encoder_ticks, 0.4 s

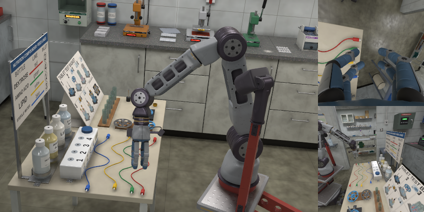R joints -32 11 122 31 51 -114, 621 310 146, -19 35 -92, -53 75 40, 43, tips 18 -34 147, 18 25 147, -18 25 147, -18 -25 147. Torso joints 330. Base. Camera -1 1514 1025, 38 -82 -42, -89 -45 7
1689,2171,3431,2403,2623,754,43,18,-34,147,18,25,147,-18,25,147,-18,-25,147,330,0,0,2048

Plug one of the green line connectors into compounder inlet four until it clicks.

1654,2224,3405,2235,2613,449,28,18,-22,147,18,21,147,-18,21,147,-18,-21,147,330,0,0,2048
